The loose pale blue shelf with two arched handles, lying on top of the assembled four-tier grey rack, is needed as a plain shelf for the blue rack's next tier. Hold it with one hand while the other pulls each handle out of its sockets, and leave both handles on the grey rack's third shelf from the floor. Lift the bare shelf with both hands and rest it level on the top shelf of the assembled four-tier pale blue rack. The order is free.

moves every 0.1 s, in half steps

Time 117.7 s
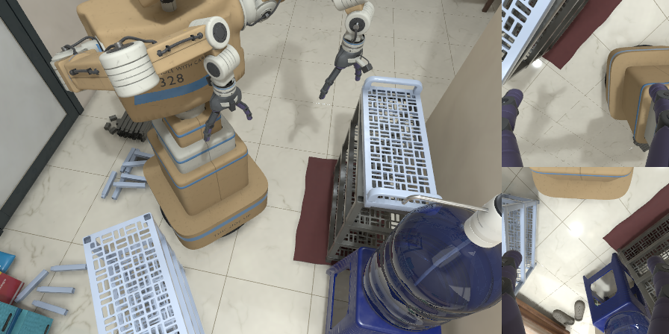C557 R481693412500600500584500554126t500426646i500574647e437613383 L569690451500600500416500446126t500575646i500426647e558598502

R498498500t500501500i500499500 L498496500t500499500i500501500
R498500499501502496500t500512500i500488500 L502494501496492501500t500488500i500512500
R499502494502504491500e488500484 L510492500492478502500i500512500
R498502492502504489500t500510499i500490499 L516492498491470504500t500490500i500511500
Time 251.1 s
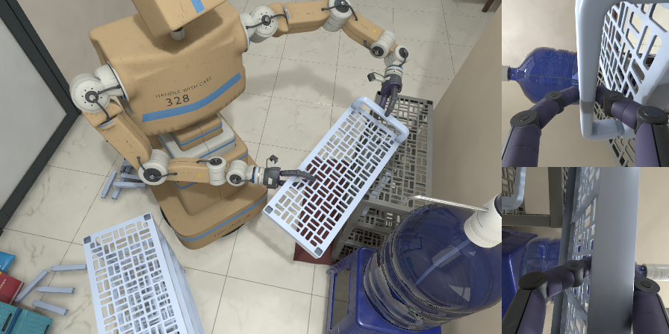C557 R544735389599499484499400500000t500506638i500518650e418727400 L610715443470526408486594531010t500514645i500488646e570673524

L498484499
L498482499
L500480498500500502500
L498486500
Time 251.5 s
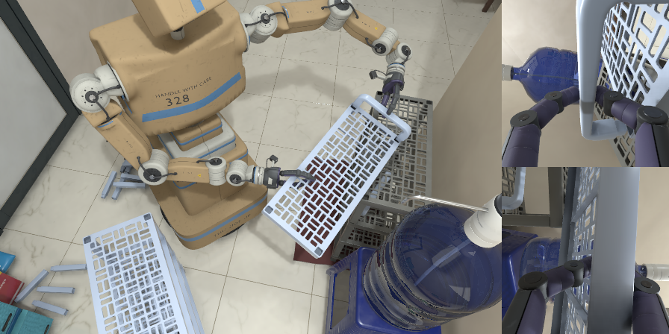C557 R544735389599499484499400500000t500506638i500518650e418727400 L611712442470526408485594531010t500514645i500488646e571671524

L496492501
hold
Rt500514492i500447457
L496492499t500491497i500511496
L497476495498498499500t500489496i500515494
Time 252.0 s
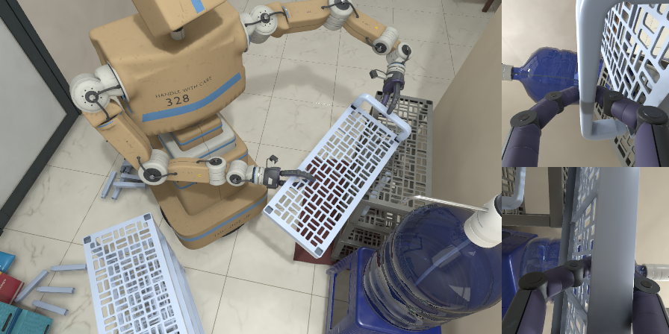C557 R544735389599499484499400500000t500505638i500518650e418727400 L611711442470526408485594531010t500514645i500488646e571671524

L495462489497496497500i500516493
L491466488493492496500t500489496i500517493
L485474489486490495500
L481476490481488496500
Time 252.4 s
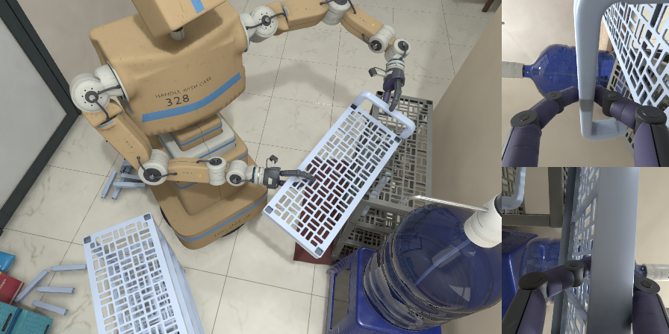C557 R544735389599499484499400500000t500505638i500518650e418727400 L610705440475522406486596526009t500513645i500488646e569669528

L476474487476484493500
L469476483473482492500
L465476481472480492500
L467476483470480493500
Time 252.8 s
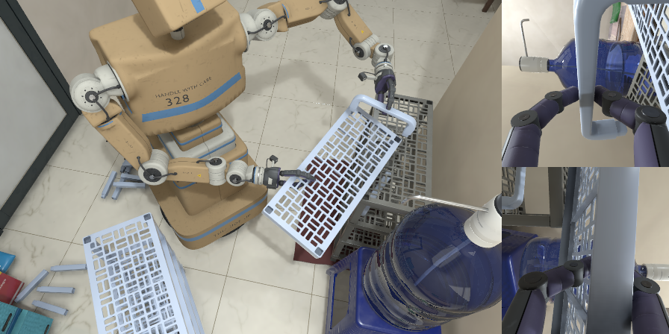C557 R544735389599499484499400500000t500505638i500518650e418727400 L604700436489505401489599506009t500513646i500488646e567666532

L467478483470480493500
L467478481472480492500
L467478481472480492500
Rt500513492i500447456 L467478481472480492500
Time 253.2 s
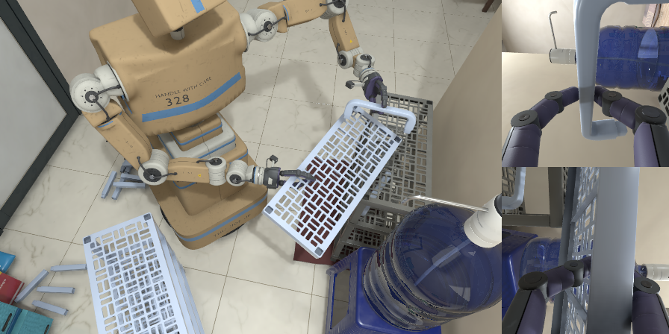C557 R544735389599499484499400500000t500505638i500518650e418727400 L598695432504484401496599484009t500513646i500488646e567668532

L469480481473480492500
L467478481473480492500
L464478486473480492500
L464478494473480492500
